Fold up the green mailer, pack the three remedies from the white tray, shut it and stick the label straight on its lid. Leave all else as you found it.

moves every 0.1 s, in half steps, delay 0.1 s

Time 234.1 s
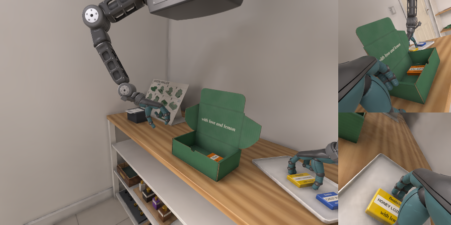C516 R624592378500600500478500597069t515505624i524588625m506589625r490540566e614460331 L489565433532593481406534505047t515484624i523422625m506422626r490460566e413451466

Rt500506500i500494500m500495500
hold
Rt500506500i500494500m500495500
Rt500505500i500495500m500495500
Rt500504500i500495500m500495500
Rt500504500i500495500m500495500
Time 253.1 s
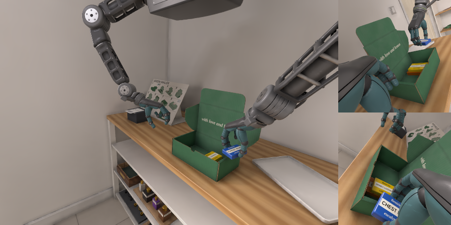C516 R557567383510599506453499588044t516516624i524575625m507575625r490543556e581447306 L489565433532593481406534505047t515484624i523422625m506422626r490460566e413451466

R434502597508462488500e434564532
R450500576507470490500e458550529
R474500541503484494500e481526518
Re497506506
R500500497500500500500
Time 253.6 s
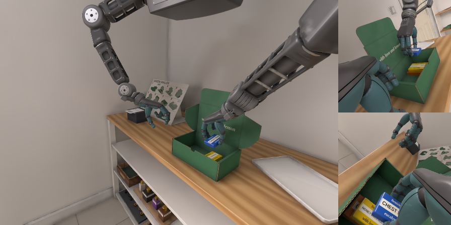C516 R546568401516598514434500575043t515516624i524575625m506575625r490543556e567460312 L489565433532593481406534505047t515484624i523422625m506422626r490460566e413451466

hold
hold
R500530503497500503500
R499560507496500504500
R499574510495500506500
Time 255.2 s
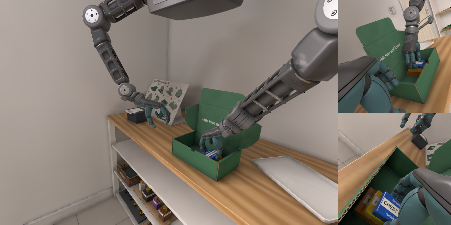C516 R545584403510599508434500575044t515516624i524575625m506575626r490543556e574471322 L489565433532593481406534505045t515483624i523423625m506423626r490460566e413451466

Rt500497500i500503500m500503500 Lt500496500i500505500m500504500
Rt500495500i500505500m500505500 Lt500499500i500502500m500501500
Rt501490500i500511500m500512500r500498504 Lt501491498i499505499m500505498r500500498
Rt501494500i500509500m500509500r500497506 Lt500498499i500502499m500502499r500500499
Rr500497507 Lt501492499i500505499m500505499r500500498
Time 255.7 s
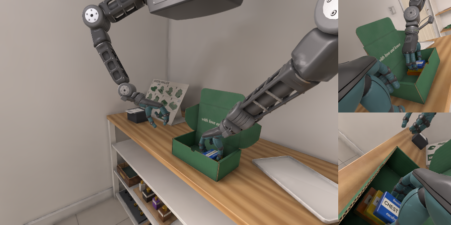C516 R545585402510599508434501575057t515510624i524581626m506581626r490542557e573472322 L489565433532593481406534505032t515476624i523429625m506430625r490460566e413451466

Rr500499506 Lt500501501i500500501m500500501r500500501
Lt500496500i500502500m500502500r500500499
Rr500501502 Lt499505501i500498501m500497501r500500501
R500498500r500501501 Lr500500501
R500494500
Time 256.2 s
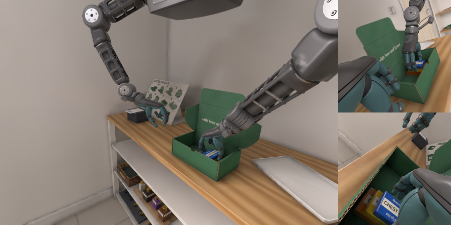C516 R545585402510599508434501575065t515507624i524587625m506587626r490540565e573471322 L489565433532593481406534505025t515472624i523432625m506433625r490460565e413451466

R500474497503500497500
R502450491505500494500
R506422481508500491500
R514410475510498492500
R522430469513494498500
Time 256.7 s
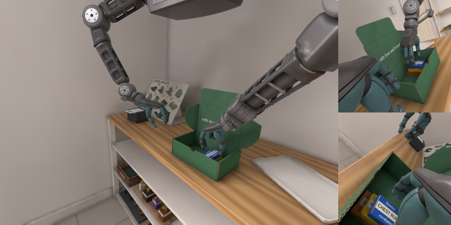C516 R546576401514598512434500575065t515507624i524587625m506587626r490540566e571465316 L489565433532593480406534505031t515476624i523431626m506430625r490460566e413451466

R534462466517488505500
R539486463521484503500
R540492458524484500500
R537494453525484496500
R543494452529482491500
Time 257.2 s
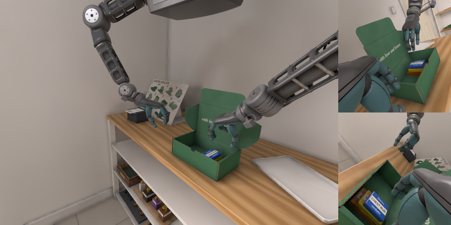C516 R553565393512595528427489567065t515507624i524587625m506587626r490540566e597454314 L489565433532593480406534505031t515476624i523431626m506430625r490460566e413451466

R540492453532480488500
R536490454533478487500
R536490454530476487500
R537490458528476487500
R538488464523474489500
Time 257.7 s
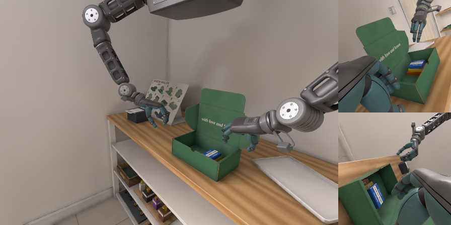C516 R563562383513583554415481550065t515507624i524587625m506587626r490540566e612447319 L489565433532593480406534505031t515476624i523431626m506430625r490460566e413451466

R537484471519474488500
R534480483512474489500
R532478491507474493500
R530474503501474496500
R527472508496474499500
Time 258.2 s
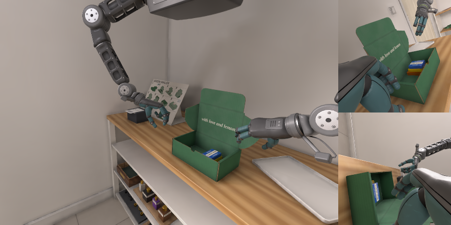C516 R572557377506574567405484527065t515507624i524587625m506587626r490540566e617441320 L489565433532593480406534505031t515476624i523431626m506430625r490460566e413451466

R523470516490474505500 L521502489501496501500
R522470520486474509500 L550504475506492503500
R524470521484476512500 L573506464510490504500
R524470521482476514500 L577508462510488504500
R521470522482476517500 L576508463510488504500
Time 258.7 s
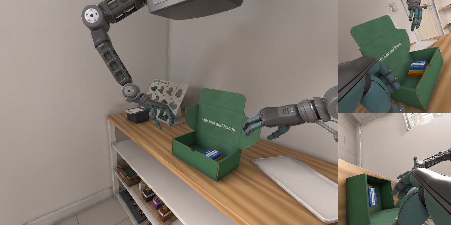C516 R577550380489579561402481507065t515507624i524587625m506587626r490540566e623433322 L497566429532594485405532502031t515476624i523431626m506430625r490460566e415454458

R521470522484474518500 L576508463510488504500
R522470520487474515500 L576508463512488505500
R522470523491474513500 L573508464510488504500
R519470520495476509500 L574506462510488504500
R518472522500476503500 L575506465510488504500
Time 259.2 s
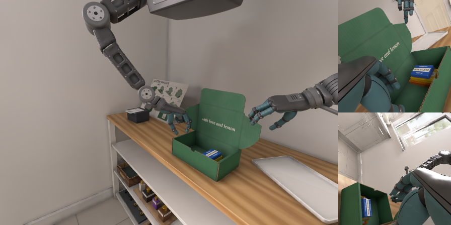C516 R582543385467583546406469489065t515507624i524587625m506587626r490540566e626433325 L516568420529596497405529495031t515476624i523431626m506430625r490460566e426458435

R514480515503482500500 L555506472507492504500
R507490507 L526504486
hold
hold
R500500500
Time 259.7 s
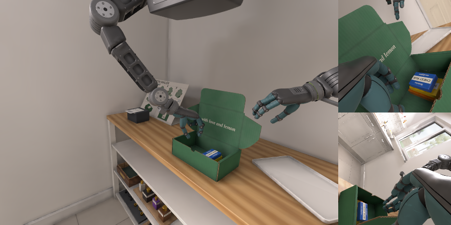C516 R584539388460582541408467477065t515507624i524587625m506587626r490540566e628433327 L526569415527596503404527491031t515476624i523431626m506430625r490460566e437458422

hold
Le493506510
Le488510519
Le487514526
Le489512528
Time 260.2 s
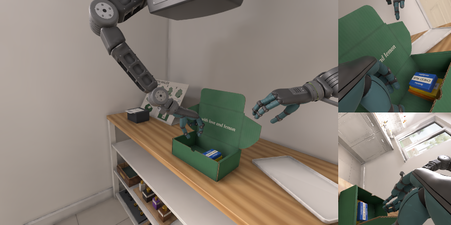C516 R584539388460582541408467477065t515507624i524587625m506587626r490540566e627433327 L527569415527596503404527491031t515476624i523431626m506430625r490460566e436459424

Le489514528
L500500500e489514530
Le489516530
Le492516533
Le492518536
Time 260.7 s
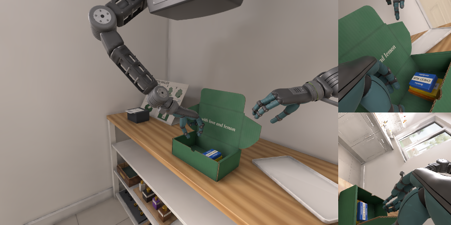C516 R584538388461582542408467477065t515507624i524587625m506587626r490540566e627433327 L526569415527596503404527491031t515476624i523431626m506430625r490460566e433463431

Le492518539
L500500500e492522541
Le495524547
Le497526551
Le502528558
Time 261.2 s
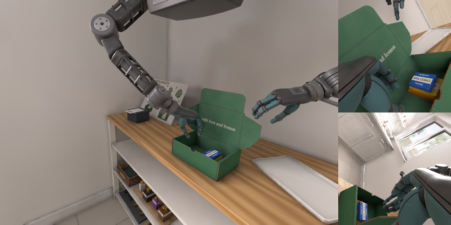C516 R584539388460582541408467477065t515507624i524587625m506587626r490540566e627433327 L526569415527596503404527491031t515476624i523431626m506430625r490460566e431467441

Le506530562
Le511532566
Le516534569
Rt500502500i500499500m500499500 Le521534570
Rt500506500i500495500m500495500 L506520505498500509500e526528543
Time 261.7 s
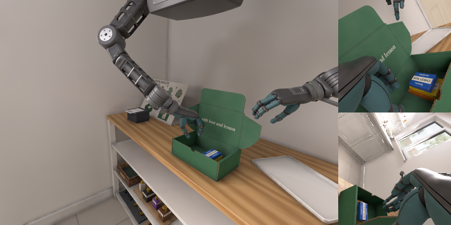C516 R584539388461582542408467477065t515507624i524587625m506587626r490540566e628433327 L526569415527596503404527491031t515476624i523431626m506430625r490460566e433475457

L515550513497498521500e530522500
Rt500505500i500495500m500495499 L521568513494498530500e535520470
Rt500504500i500495500m500495499 L520570510494498530500
Ri500498500m500498500 L512566508497500524500
Rt500511499i499495499m500494499r500500498 L506562505498500520500
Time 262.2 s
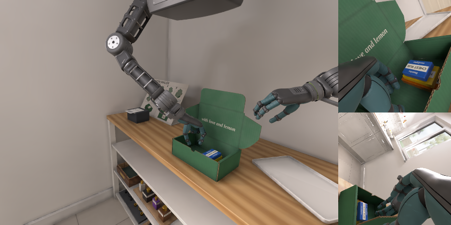C516 R585539388461582541408467477052t516513624i524580625m506580625r490540566e628433327 L529581417511599501401511489031t515476624i523431626m506430625r490460566e441481458

Rt500504500i500497500m500498500r500499500 L501550501499500513500
Rt500510499i499494500m500494499r500500498 L501536501499500507500
Rt499496501i500501501m500502501r500500501 L500524500
L500518500
Rr500500502 L500516500
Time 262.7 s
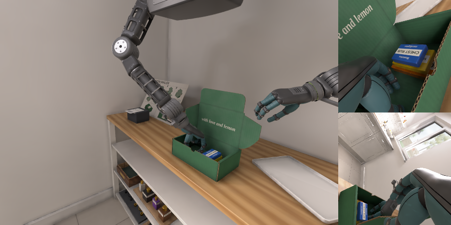C516 R584539388461582541408467477037t515522624i523574625m506575625r490540564e627433327 L529592418500600500401500489031t515476624i523431626m506430625r490460566e448485455

Rt500497500 L500518500
L499522501i501499500
Lt502498501i501498500
Lt503497501
Lt503496501
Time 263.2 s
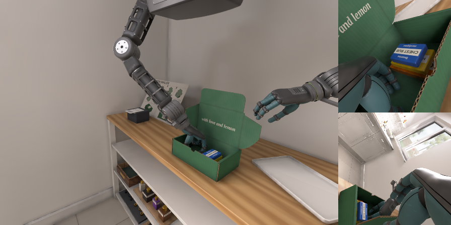C516 R584539388460582542408467477047t515516625i523577626m506578626r490540566e628433327 L530593417500600499401500490033t513479624i523432625m506431625r490460566e449485454

Lt504496500i501497500
Lm501499500
Lt505496500
R501496499 Lt504497500
R503496500 Lt503494500i500501500m500502500r500500499
Lt503490499i499504500m499504500r500500497
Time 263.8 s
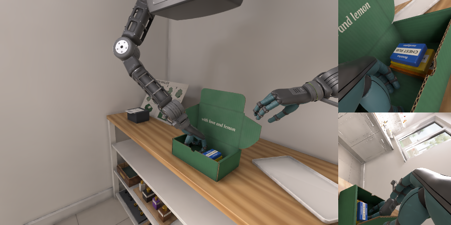C516 R584539388460582542408467477047t515516625i523577626m506578626r490540566e628433327 L530593417499600499401499490033t513478624i524430625m507430625r490460566e449485454

Lt503487498i499505499m499505499
Lr500500497
Lt504488498r500500497
R499504501 Lt504492499i500501500m501500500
R485522511 Lt504493500m500499501r500500497
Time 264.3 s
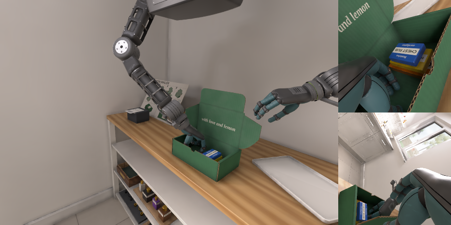C516 R584538388460582542408467477047t515516625i523577626m506578626r490540566e628433327 L529593417499600499401499490027t512476623i523433624m506435624r490460562e449485454

R471542520 Lt504494500i500500501
R464552525500502500500 Lm500499500r500499498
R467548522500508500500 Lt504495500m500498500
R474532511499522499500 Lt504496501i500498501r500499500
R483512504499534499500 Lt504497501m500498501r500500501
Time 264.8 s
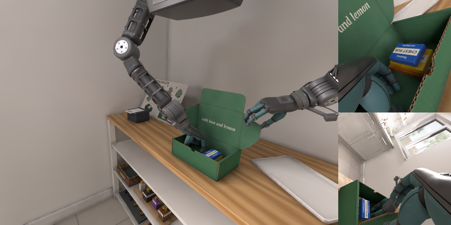C516 R578548392461582542408467479047t515516625i523577626m506578626r490540566e627442331 L529593417499600499401499490027t512476623i523434624m506434624r490459558e449485454

R491502498499542499500 Lr500500502
R496498502500542500500 Lt504498501i501497501m500498501r500500503
R496498504501542501500 Lr500500503
R497498506501540499500 Lr500501503
R493500502501540499500 Li500496501
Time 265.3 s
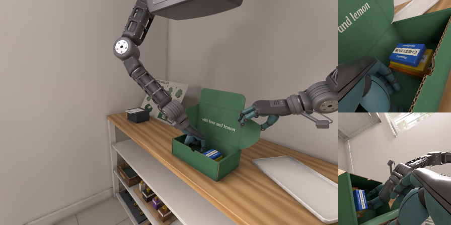C516 R576549394477582552406467510047t515516625i523577626m506578626r490540566e624440326 L529593417499600499401499490028t512477624i523435625m506433625r490459561e449485454

R490500499500540500500 Lt503499501r500500502
R489500498500542500500 Lr500500501
R489500498500542500500 Lr500500501
R486500498500542500500t501501500
R484500499500542500500 Lr500500501
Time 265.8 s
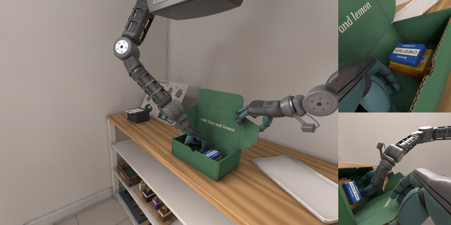C516 R574550394496582557415467542048t514515625i523577626m506578626r490540566e620439321 L530593417499600499401499490028t511477624i523434625m506433625r490459564e449485454

R483500501500542500500t501502500
R483500501501542499500t501503499i500501499
R482498502501542499500
R482498505501542499500
R481498507500542500500t501503500
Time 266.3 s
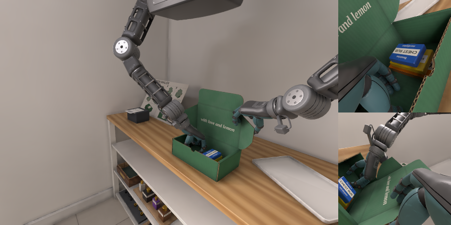C516 R571550394516582555435467568048t514515624i523578625m506578626r490540566e612441316 L530593417499600499401499490029t511477624i523434625m506432625r490459565e449485454

R478498510500542500500
R472498516501542499500e444530485
R467498522501538499500t502504501
R460500529
R458498538501504501500
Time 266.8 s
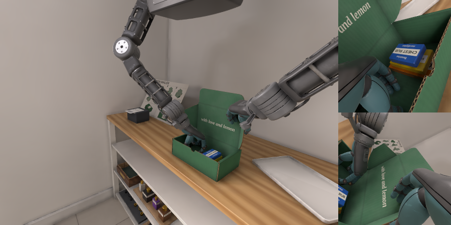C516 R565550396534582546461468586048t515515624i523578625m506578626r490540566e599447312 L530593417499600499401499490029t511477624i523434625m506432625r490459565e449485454

R461498543503484500500t502504500
R470498540503474500500
R484500523500478500500
R496500510t502504499
hold
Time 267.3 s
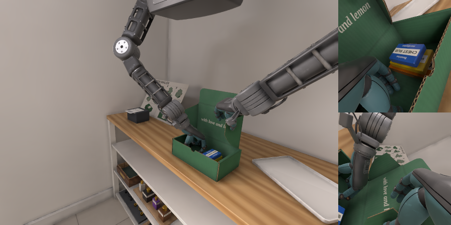C516 R557550404530582549453467582048t515515625i523578625m506578626r490540566e595452313 L530593417499600499401499490029t511477624i523434625m506432625r490459565e449485454

Rt501504499
hold
R511500485500502500500 L496518507
R529500462500506500500 L496516507
R547498442501506501500
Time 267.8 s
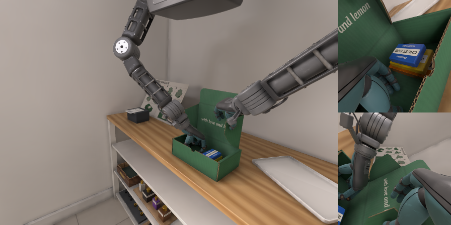C516 R557550403529582549453467582046t516517624i523578625m506578626r490540566e596452313 L530593417499600499401499490029t511477624i523434625m506432625r490459565e449485454

R555494442503502506500 L499514507
R546490439508498512500t499500501
R528484433511496521500t499498501
R509478427514494529500t499497500
R505476426516494530500 Lt503499500
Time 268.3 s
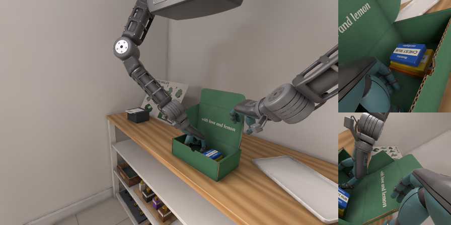C516 R567548389523582553457460581045t516518625i523578625m506578626r490540566e607442313 L529593417499600499401499490030t512477624i523433625m506431625r490459565e449485454

R503478425516494530500
R503478425514494529500
R503484443510494522500
hold
R501500496503500503500
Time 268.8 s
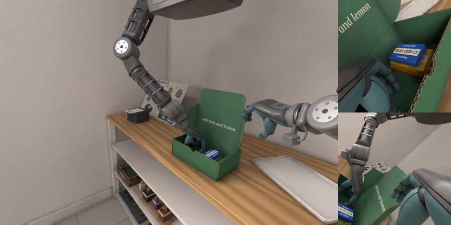C516 R567542371500578563465441573047t515516624i523578625m506578626r490540566e611437314 L530593417500600499401500490030t512477624i523433625m506432625r490459565e449485454

hold
R500500500500500500500
hold
Rt500496501i500505501m500502500r500500501
Rt500487502i499514502m500510501r500498515
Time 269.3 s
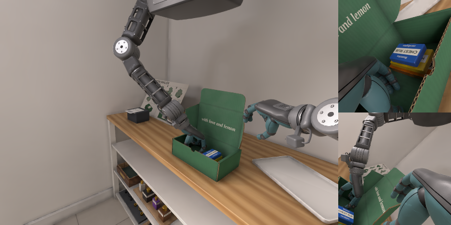C516 R567542371498577564465440572047t515516624i523578625m506578626r490540566e611437314 L530593417500600499401500490030t512477624i523433625m506432625r490459565e449485454

Rt500479500i498519501m499519501r499510540
Rt500478498i498517499m498522500r497549552
Rt500485497i499513497m498518498r498566537
Rt500492498i499508498r499552512
Rr500521499
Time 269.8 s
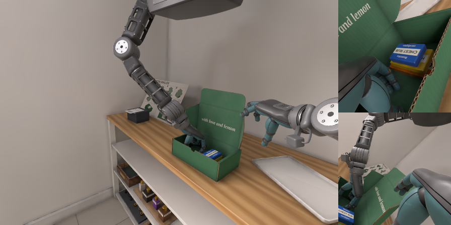C516 R567542371498577564465440572096t515491624i522601625m504602626r488582623e611437314 L530593417500600499401500490030t512477624i523433625m506432625r490459565e449485454

Rm500501500r500508498
hold
hold
R495490512500512503500t500512501i500494501m500492500r500493500
R488478522499524507500t500517501i500488501m500487500r500488500
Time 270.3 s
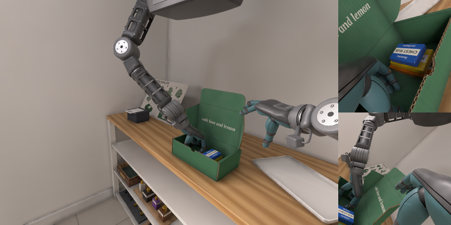C516 R567542371498577564465440572096t515487623i521606624m504606625r488607622e611437314 L530593417500600499401500490030t512477624i523433625m506432625r490459565e449485454

R482470529498530509500t500515501i500486501m500488500r500488500
R483470531498530509500t500513500i500488500m500488500r500488500
R483470531498528509500t500513500i500488500m500488500r500488500
R483472531499528510500t500512500i500489500m500488500r500488500
R483472531500530508500t500511500i500489500m500488500r500488500
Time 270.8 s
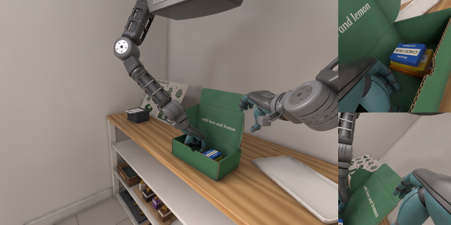C516 R563535377507578562487440579061t515510624i521586625m504587625r488588622e609436312 L530593417500600499401500490030t512477624i523433625m506432625r490459565e449485454

R482472529499530507500t500509500i500488500m500488500r500488500
R485470529498530509500t500509500i500488500m500488500r500488500
R485470532498528509500t500502500i500497500m500499500r500494500
R486472533499528510500t501512497i500493498m500497499r500496500
R488472535499528510500t500501500i500497500m500499500r500498500
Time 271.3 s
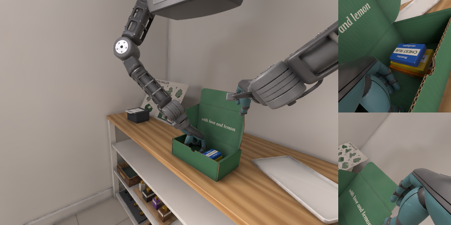C516 R559528384517580557512441580031t515524624i521569626m504570625r488570622e604438310 L530593417500600499401500490030t512477624i523433625m506432625r490459565e449485454

R492474536498528511500t501509498i500492499m500495499
R495476539496528513500t499497502i500501501m500498501
R499480540498526514500t500504500i500498500m500499500e482520500
R504482544497526516500t499496501i500503500
R508484548497524519500i500502500
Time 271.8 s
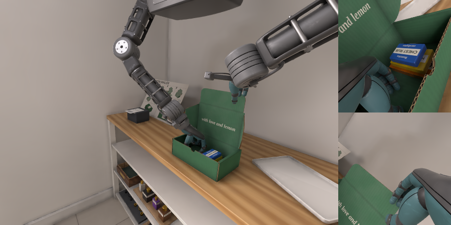C516 R557522393521583551536445575022t515529624i521565625m504568625r488568622e599442309 L530593417500600499401500490030t512477624i523433625m506432625r490459565e449485454

R512486549495524520500
R515488549497522519500t500498500
R518488551497522519500
R517488550495522520500
R517490547495520520500
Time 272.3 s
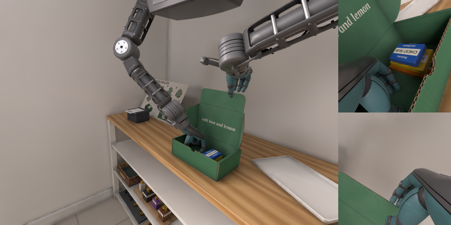C516 R560519405517588544559455567026t515527624i521567625m504568625r488568622e594446309 L530593417500600499401500490030t512477624i523433625m506432625r490459565e449485454

R510494531498514511500
R506498514499506504500
hold
hold
hold
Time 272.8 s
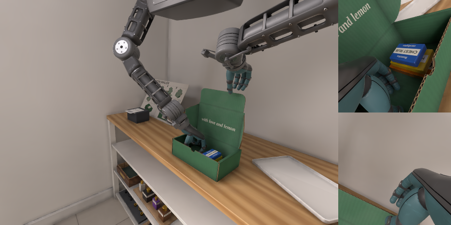C516 R562518412513590541570463561026t515526624i521567625m504568625r488568622e591450310 L530593417500600499401500490030t512477624i523433625m506432625r490459565e449485454

hold
hold
R500502500
hold
hold
R503500500
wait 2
R501518501t500504500i500496500m500496500r500495500
R504536504
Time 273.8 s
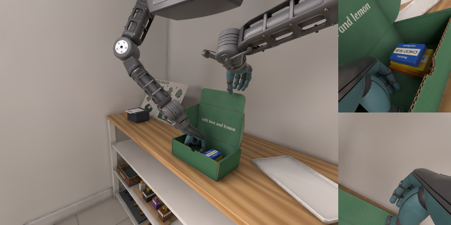C516 R562518412513590541569463561026t515526624i521567625m504568625r488568622e591450310 L530593417500600499401500490030t512477624i523433625m506432625r490459565e449485454

R507548504t500504500m500496500
R507546504501500499500t500505499i500498499m500499500
R507546504503500497500t500501500i500499500m500499500
R507546504505500494500t500504499i500497500
R506538503512500487500t501508498i500495499m500498500
